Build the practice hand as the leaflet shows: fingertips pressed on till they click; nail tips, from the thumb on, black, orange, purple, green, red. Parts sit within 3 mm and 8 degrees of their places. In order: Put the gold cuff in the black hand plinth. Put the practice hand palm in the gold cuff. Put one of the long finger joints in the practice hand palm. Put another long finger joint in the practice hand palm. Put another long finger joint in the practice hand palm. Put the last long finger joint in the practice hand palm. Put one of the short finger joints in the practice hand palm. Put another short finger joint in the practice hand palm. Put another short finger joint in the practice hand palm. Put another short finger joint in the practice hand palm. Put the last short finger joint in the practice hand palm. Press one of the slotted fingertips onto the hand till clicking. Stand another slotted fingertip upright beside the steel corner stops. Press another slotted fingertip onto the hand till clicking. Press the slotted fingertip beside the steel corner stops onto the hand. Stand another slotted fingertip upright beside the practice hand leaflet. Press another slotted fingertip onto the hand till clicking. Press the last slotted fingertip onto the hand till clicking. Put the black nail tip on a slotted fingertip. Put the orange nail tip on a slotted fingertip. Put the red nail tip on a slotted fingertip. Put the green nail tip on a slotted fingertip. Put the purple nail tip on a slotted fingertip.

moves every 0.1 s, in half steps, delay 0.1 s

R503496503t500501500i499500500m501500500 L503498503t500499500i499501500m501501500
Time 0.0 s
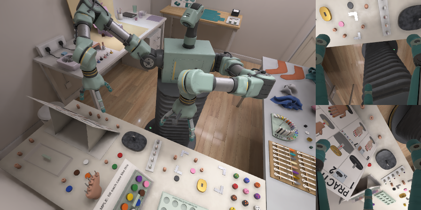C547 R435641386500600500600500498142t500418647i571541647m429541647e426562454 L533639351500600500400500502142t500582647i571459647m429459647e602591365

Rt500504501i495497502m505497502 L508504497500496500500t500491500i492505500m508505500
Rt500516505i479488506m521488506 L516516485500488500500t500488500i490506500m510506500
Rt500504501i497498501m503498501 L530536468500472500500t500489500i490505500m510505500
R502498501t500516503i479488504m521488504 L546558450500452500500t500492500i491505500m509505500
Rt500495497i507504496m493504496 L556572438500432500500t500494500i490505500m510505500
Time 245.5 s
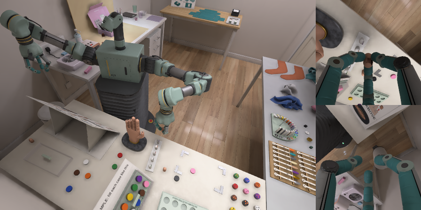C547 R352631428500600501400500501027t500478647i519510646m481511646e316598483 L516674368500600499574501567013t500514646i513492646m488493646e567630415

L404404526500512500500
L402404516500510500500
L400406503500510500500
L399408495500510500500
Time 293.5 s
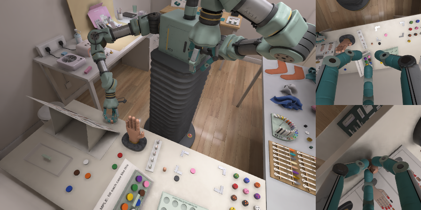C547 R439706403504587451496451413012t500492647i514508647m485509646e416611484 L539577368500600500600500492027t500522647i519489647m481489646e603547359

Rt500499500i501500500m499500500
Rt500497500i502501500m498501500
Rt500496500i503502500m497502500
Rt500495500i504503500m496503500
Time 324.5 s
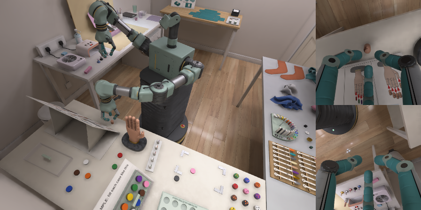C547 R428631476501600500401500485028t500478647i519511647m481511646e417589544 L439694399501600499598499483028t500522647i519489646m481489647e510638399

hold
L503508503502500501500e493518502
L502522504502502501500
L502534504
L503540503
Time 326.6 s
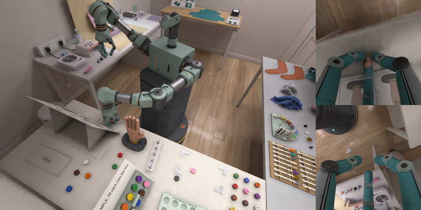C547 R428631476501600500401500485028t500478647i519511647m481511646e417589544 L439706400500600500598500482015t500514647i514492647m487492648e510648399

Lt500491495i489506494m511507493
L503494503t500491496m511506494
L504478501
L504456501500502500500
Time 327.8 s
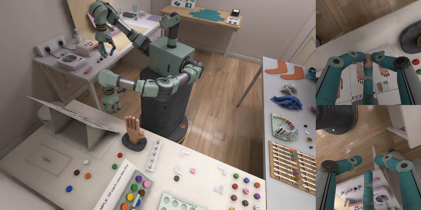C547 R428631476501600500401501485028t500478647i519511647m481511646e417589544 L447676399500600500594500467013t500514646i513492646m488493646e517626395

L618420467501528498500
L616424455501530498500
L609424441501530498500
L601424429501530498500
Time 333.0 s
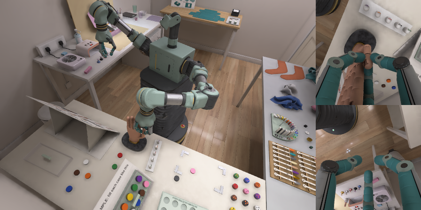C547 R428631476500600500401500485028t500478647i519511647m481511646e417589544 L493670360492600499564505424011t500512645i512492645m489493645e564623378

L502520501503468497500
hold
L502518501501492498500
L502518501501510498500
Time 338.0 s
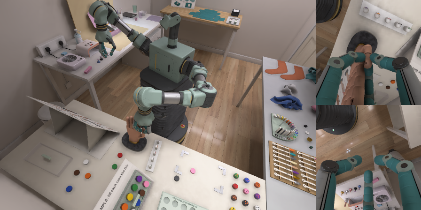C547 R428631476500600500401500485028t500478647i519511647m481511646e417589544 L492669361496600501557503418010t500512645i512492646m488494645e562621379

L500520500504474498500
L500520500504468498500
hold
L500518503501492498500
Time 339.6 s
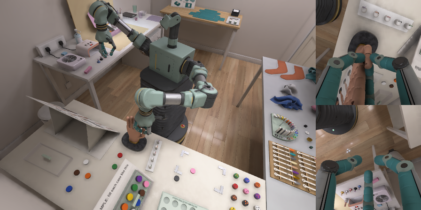C547 R428631476500600500401500485028t500478647i519511647m481511646e417589544 L492669361494600502555504417010t500512645i512491645m487495645e563622379

L502520501503466497500
hold
L502512501501492498500
L500514503500510500500
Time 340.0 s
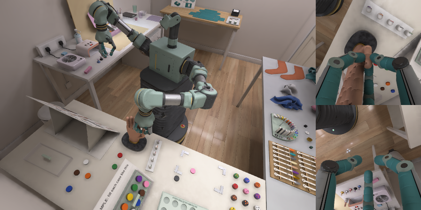C547 R428631476500600500401500485028t500478647i519511647m481511646e417589544 L492670361495600502567505426010t500512646i512492646m488494645e562623378

L500514503500522500500
L502514501500528500500
L502514501500530500500
hold
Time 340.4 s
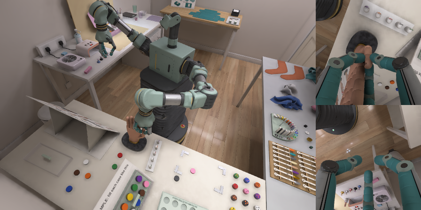C547 R428631476500600500401500485028t500478647i519511647m481511646e417589544 L492670361494600502559505419010t500512646i511491645m487495645e563623378

Li473519477
hold
L500514503500502497500
Li475520478m531513477
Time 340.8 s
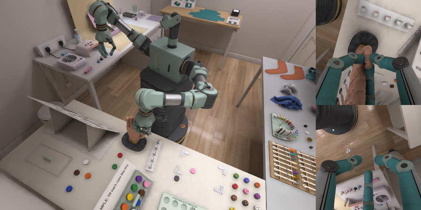C547 R428631476500600500401500485028t500478647i519511647m481511646e417589544 L492670361494600502553505415011t500512646i510490645m486496645e563623378

hold
L502510501
L502504501
L500500503500496497500
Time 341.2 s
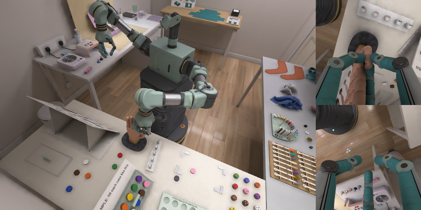C547 R428631476500600500401500485028t500478647i519511647m481511646e417589544 L492670361495600501553504415010t500512646i511492645m486496645e563622379

L495496506498488493500
L492494506498484490500t500475484m532512477
L492494506498482493500
L496496505498484496500t500487493i485510491m518507490
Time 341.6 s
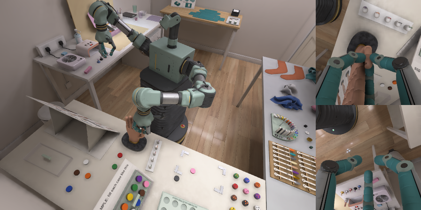C547 R428631476500600500401500485028t500478647i519511647m481511646e417589544 L491670361498600501557502418010t500511645i512492645m486495645e561621379

Lt500501500i499500500m500501500
L500498503t500502500i500499500m498500500
Lt500502500i501498500m497500500
Lt500502499i502498499m497499499
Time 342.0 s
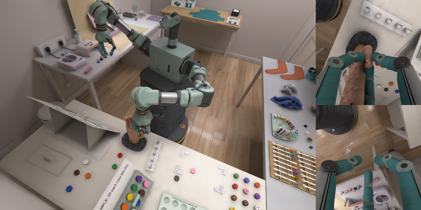C547 R428631476500600500401500485028t500478647i519511647m481511646e417589544 L491669361499600500562500422015t500515646i513492646m485494646e559621379

Lt500507500i506497500m495496500
Lt500508500i506497501m496495501
Li504498501m498496501
Lt500502500i502500501
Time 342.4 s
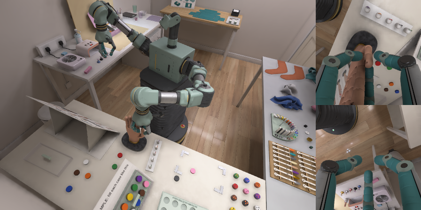C547 R428631476500600500401500485028t500478647i519511647m481511646e417589544 L491670361499600500562500422027t500522646i518489646m480491646e559621379

hold
Lm500498501
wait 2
L502496501500490500500
L500496503500480500500t500497500i496502500m504501500
L500496503500480500500t500496500m505502500
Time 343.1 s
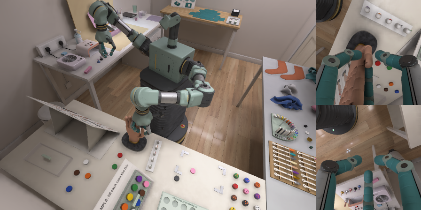C547 R428631476500600500401500485028t500478647i519511647m481511646e417589544 L491670361499600500563500422029t500523646i519489647m480489647e559621379

Lt500496500i496503500m505503500
Lt500496501i495503500m505503500
Lt500496501m505503500
Lt500495500i495502500m505503500
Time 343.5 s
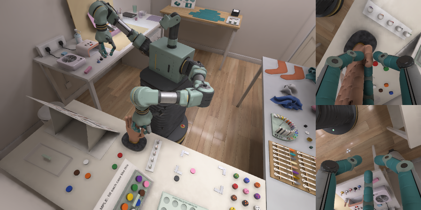C547 R428631476500600500401500485028t500478647i519511647m481511646e417589544 L491669362499600500569500428019t500518646i515492647m485491647e559621379

Lt500494500i499500500m501501500
Lt500495497i493504496m506504496
Lt500488493i483510489m517510489
Lt500481488i475515482m525515482
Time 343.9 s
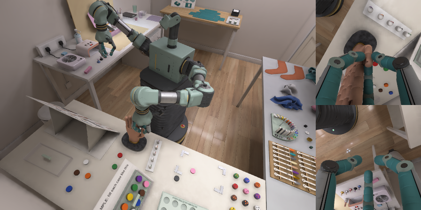C547 R428631476500600500401500485028t500478647i519511647m481511646e417589544 L491669362499600500570500428014t500515647i513492647m487493647e559621379

L502498501500502500500t500479488i474515481m527515481
L503496503500512500500m526514481
L503496503500524500500
L503496503500534500500i475516482
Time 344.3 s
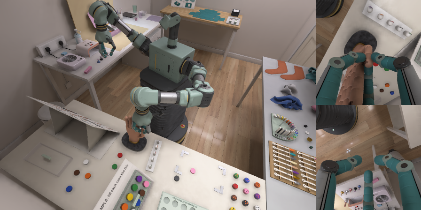C547 R428631476500600500401500485028t500478647i519511647m481511646e417589544 L491670362500600500567500426011t500514646i512492646m488494646e559621379

L502496501500536500500
L502496501500528500500
L502498501500514500500
L503498503500498500500
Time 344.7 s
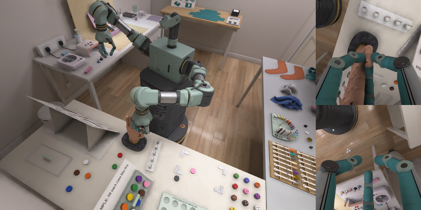C547 R428631476500600500401500485028t500478647i519511647m481511646e417589544 L491669361500600500553500415011t500514646i511492646m488495646e559620380

L503498503500488500500t500485492i482513487m521509487
L503498503500488500500t500495498i493505497m508503497
Lt500501500i500499500m499500500
Lt500502500i501499500m498499500
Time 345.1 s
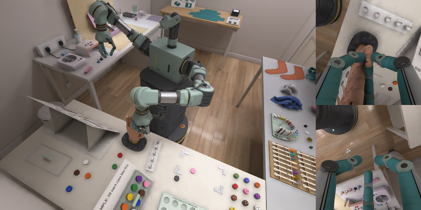C547 R428631476500600500401500485028t500478647i519511647m481511646e417589544 L491669362500600500557500418013t500515646i512492647m488494647e559620380

Lt500503499i502498499m497499499
Lt500504499i503498499m497498499
Lt500506500i507497500m494495500
Lm493494501
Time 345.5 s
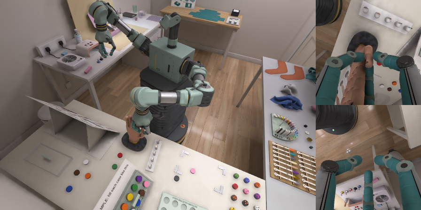C547 R428631476500600500401500485028t500478647i519511647m481511646e417589544 L491670361500600500557500418020t500519646i514490646m484493646e559620380

Li504499501m494494501
Lm496495500
Lm498496500
Lm500497500
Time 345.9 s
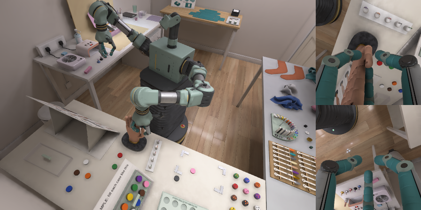C547 R428631476500600500401500485028t500478647i519511647m481511646e417589544 L491670361500600500557500418031t500523646i520488647m477488646e559620380

hold
Lm502499500
Lm503499500
Lm503500500
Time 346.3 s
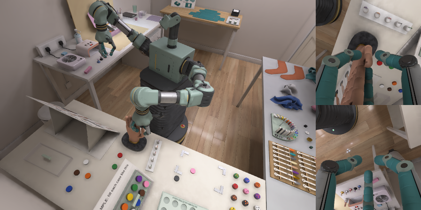C547 R428631476500600500401500485028t500478647i519511647m481511646e417589544 L491670361500600500557500418032t500523646i520489647m477487647e559620380

Lm504500500
hold
Lm503500500
L502492501m503500500
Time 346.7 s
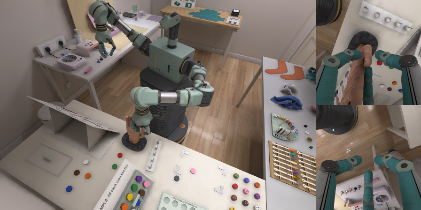C547 R428631476500600500401500485028t500478647i519511647m481511646e417589544 L491669361500600500557500418030t500523646i520489647m479487647e559620380

L502476501m502501500
L502456501m502501500
L502434504
L502418504
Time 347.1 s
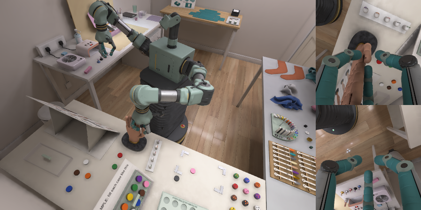C547 R428631476500600500401500485028t500478647i519511647m481511646e417589544 L491666361500600500557500418029t500523646i520489647m481488647e558619380

L503412503
L504412501t500496501i495503500m505503500
L504424498
L508444494499502502500t500495500i495503500m505503500
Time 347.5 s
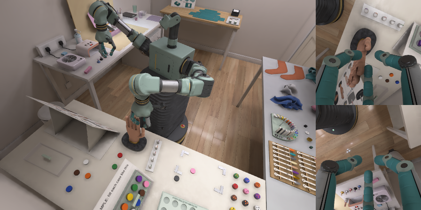C547 R428631476500600500401500485028t500478647i519511647m481511646e417589544 L491652361500600500557500418025t500521647i518490647m483490647e557610384

L517482480498504506500i498502499m503502499
L527524465499510510500t500492496i490506495m510506495
L540564447498516517500t500498499i498501499m503502499
L545592439500522524500t500492497i490506495m510506495
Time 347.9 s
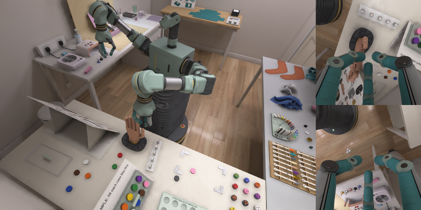C547 R428631476501600500401500485028t500478647i519511647m481511646e417589544 L493650358496600500555502416009t500515645i511494645m490494645e558608385

L549608434501526530500t500488494i485509490m515509490
L549614437502530531500t500503502i503498502m495497502
L548618438502532531500t500505503
L544620443504530532500m493495504
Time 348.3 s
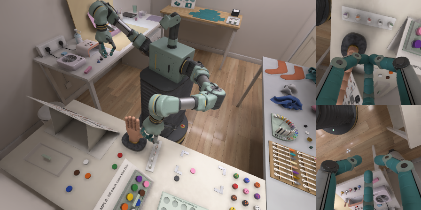C547 R428631476500600500401500485028t500478647i519511647m481511646e417589544 L501668347481598502540510409003t500512644i508496643m493496644e572622378

L537620450504528530500
L532614459503522524500
L522592474504516517500
L513566485502510510500
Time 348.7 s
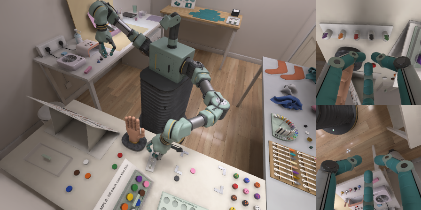C547 R428631476500600500401500485028t500478647i519511647m481511646e417589544 L506687339467594509524517404013t500515646i512493646m487493647e582638376

L504536495500506506500
hold
hold
hold
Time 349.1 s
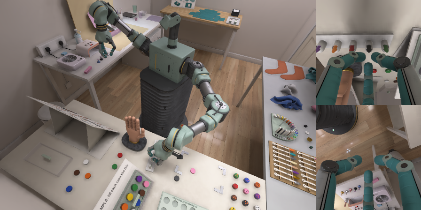C547 R428631476500600500401500485028t500478647i519511647m481511646e417589544 L507694338464593511520519404013t500515646i512493646m487493647e583643376

L503498503
hold
L502498501
L500502500500498500500
L500506500
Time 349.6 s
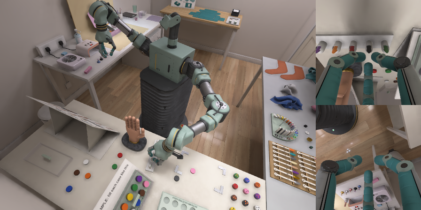C547 R428631476500600500401500485028t500478647i519511647m481511646e417589544 L507694338464593511520519404013t500515646i512493646m487493647e584643376

L500510500
L500512500500498500500
L502512501
L500512503
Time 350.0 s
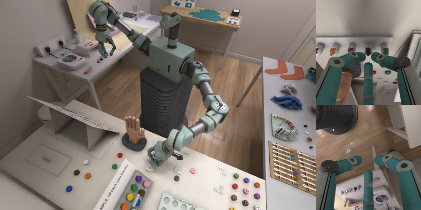C547 R428631476500600500401500485028t500478647i519511647m481511646e417589544 L507696337464593510521519404013t500515646i512493646m487493647e583644376

L500512503
L500512503
L502512501
L502510501
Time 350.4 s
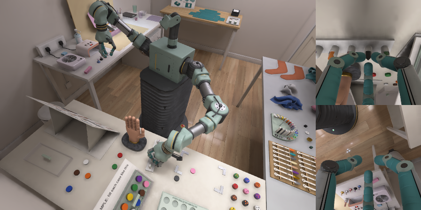C547 R428631476500600500401500485028t500478647i519511647m481511646e417589544 L507699337464593510521519404013t500515646i512493646m487493647e583646376

hold
hold
hold
Lt500495500i496502500m504502500
hold
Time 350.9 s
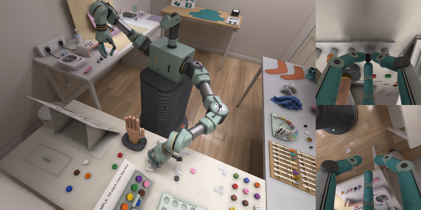C547 R428631476500600500401500485028t500478647i519511647m481511646e417589544 L507700337464593510521519404013t500515646i512493646m487493647e584646376

Lt500495500i496502500m505503500
Lt500495500i496502500m500500499
Lt500495500i501500500
L500498503t500500499i499501499m502501499
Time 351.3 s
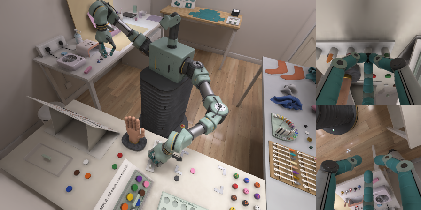C547 R428631476500600500401500485028t500478647i519511647m481511646e417589544 L507700337464593510521519404005t500509647i509495647m490494647e584646376

L500496503t500501499m504502499
L500494503t500500499i498501499
L500492503498500496500
L499492504496500486500t500499500
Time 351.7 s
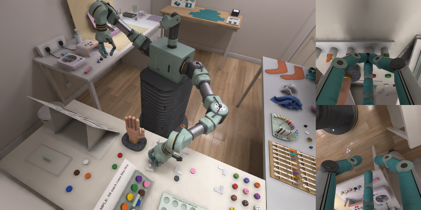C547 R428631476500600500401500485028t500478647i519511647m481511646e417589544 L507700337464593510521519404003t500509646i509495646m492495646e584646376

L496490505494500476500
L495490503492500469500
L495490503489500467500
L495492503489500464500
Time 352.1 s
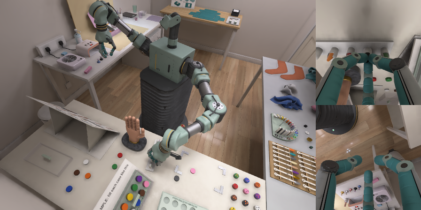C547 R428631476500600500401500485028t500478647i519511647m481511646e417589544 L507699337474596508523514404002t500508646i509495646m492495646e579643375

L496490505489500467500m501501500
L497486503
L500480503
L502476501498500496500i499501500
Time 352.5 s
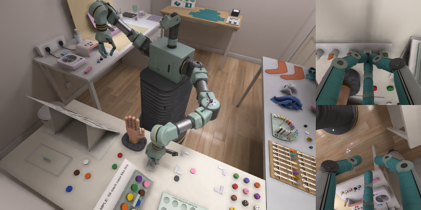C547 R428631476500600500401500485028t500478647i519511647m481511646e417589544 L506698338491600503524505403002t500508646i509495646m492496646e571638375

L502474501
L500476503
L500480503
hold
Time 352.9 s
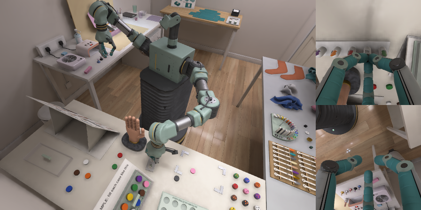C547 R428631476500600500401500485028t500478647i519511647m481511646e417589544 L507694337493600502525503403002t500508646i508496646m492496646e570636375

hold
hold
hold
L502480504500496500500
L499462507499488502500
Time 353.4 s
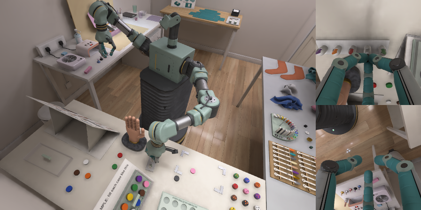C547 R428631476500600500401500485028t500478647i519511647m481511646e417589544 L506693337493600502525504403002t500508646i508496646m492496646e569635376

L494436516497470503500
L488418529499452504500
L482406542498434506500
L477406554496422505500
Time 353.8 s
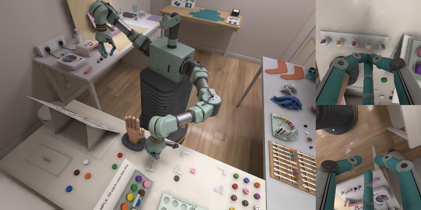C547 R428631476500600500401500485028t500478647i519511647m481511646e417589544 L505685339492600500537503407002t500508646i508496646m492496646e571631376

L472408563493414505500
L468412568493410505500
L464416572493410505500
L463420574495412503500
